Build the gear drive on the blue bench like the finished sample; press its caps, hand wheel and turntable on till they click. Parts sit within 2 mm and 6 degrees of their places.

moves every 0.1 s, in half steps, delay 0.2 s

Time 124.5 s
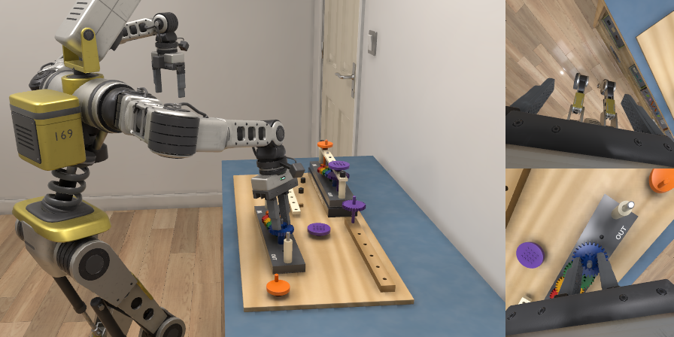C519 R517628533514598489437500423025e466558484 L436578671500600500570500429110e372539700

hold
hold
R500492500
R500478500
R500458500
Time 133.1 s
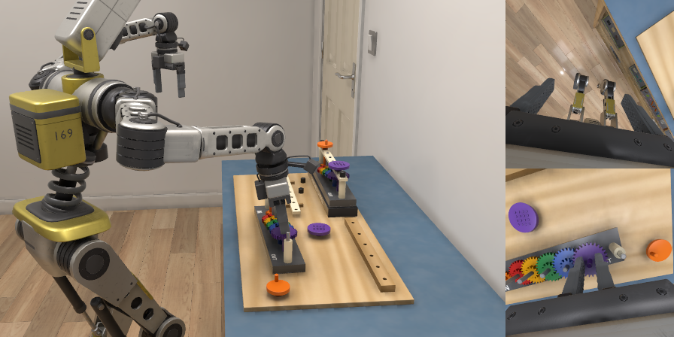C519 R519626524518598501505500400018e452561479 L436578671500600500570500429110e372539700

R500484500
R500466500
R500442503e494502498
R501424508500496500514e504506501
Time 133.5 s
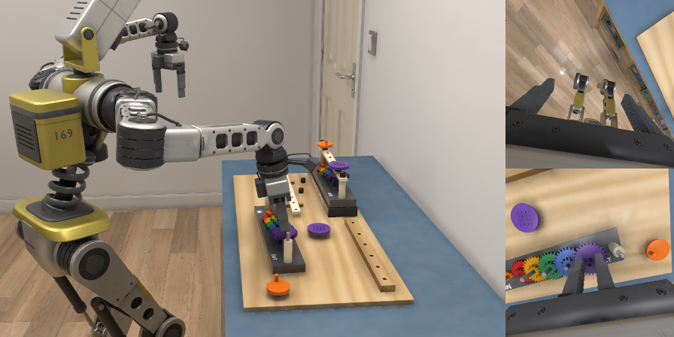C519 R519622524518598501505500400018e452561479 L436578671500600500570500429110e372539700

R502418524499490502500
R504424541500482503500
R504452556499474504500
R507478566499468504500
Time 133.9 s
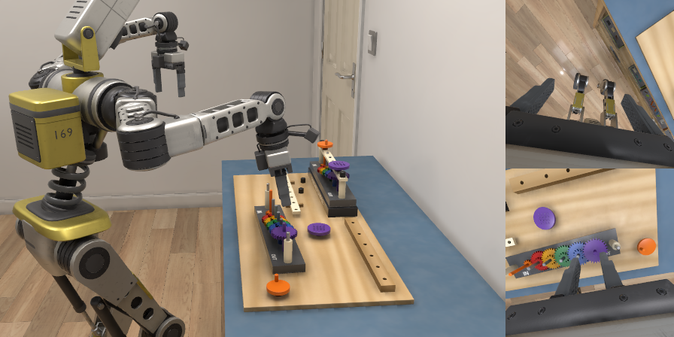C519 R519608527518598501510499400032e454561480 L436578671500600500570500429110e372538700

R508500572499466504500
R506512573500466503500e559508528
R506518573500466503500
R506520573498466503500
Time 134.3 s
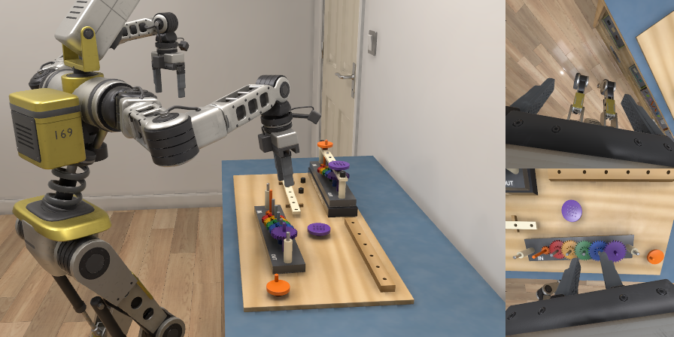C519 R520604541514599504533500406032e465561484 L436578671500600500570500429110e372538700

R506518573498466503500
R506520573498466503500
R505520572498466503500
R505520572498466503500
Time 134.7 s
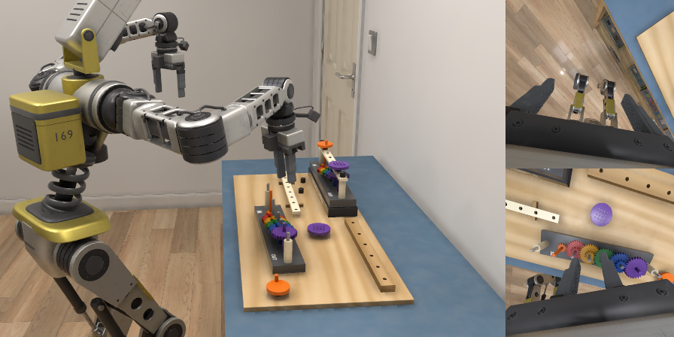C519 R522608557510599506555499417032e478562491 L436578671500600500570500429110e372539699

R506518571499464502500
R508518572499466502500
R508518572498466503500
R506520573498466503500
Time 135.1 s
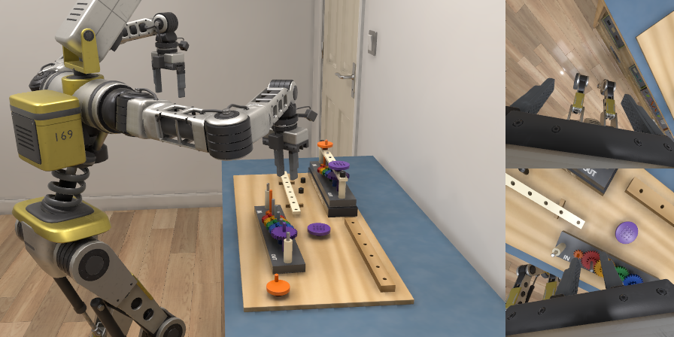C519 R523612574506600506577499436032e493565504 L436578671500600500570500429110e372539699

R506518571499466502500
R506518571497466500500
R506518571497466500500e533506566
R506520571496466502500
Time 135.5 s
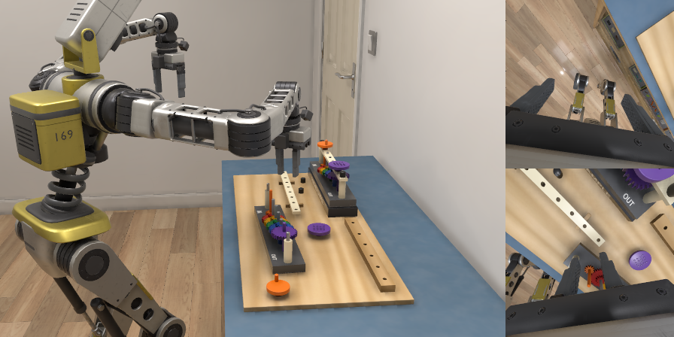C519 R525616590503600505591500458032e502568518 L436578671500600500570500429110e372539699

R508518572497466500500
R508520572497466500500
R506522571497466500500
R506528568497468500500
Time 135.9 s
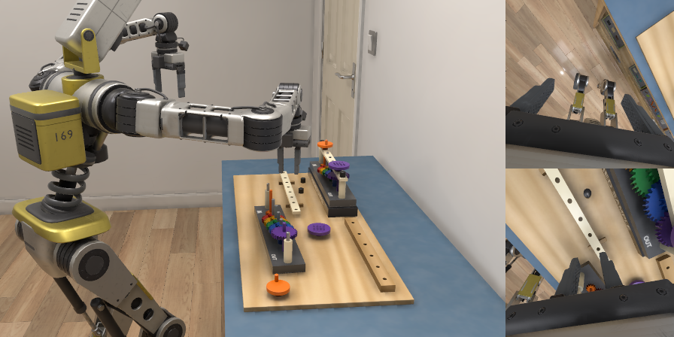C519 R527621605501600503598500482032e508570534 L436578671500600500570500429110e372539699

R506534558497472500500
R506538545498478499500
R504534528498486499500
R502528514
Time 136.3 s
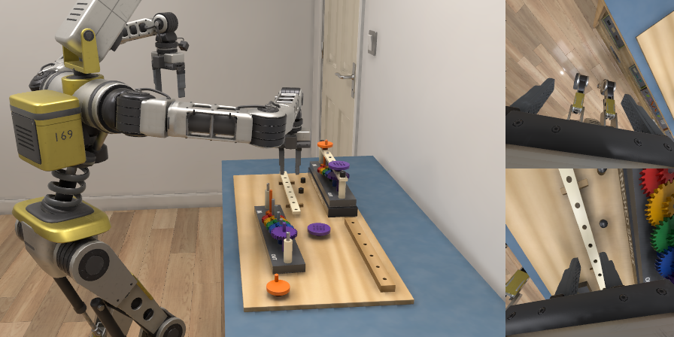C519 R528627617500600500600500503032e509573547 L436578671500600500570500429110e372539699

R501516506500498500500
hold
hold
hold
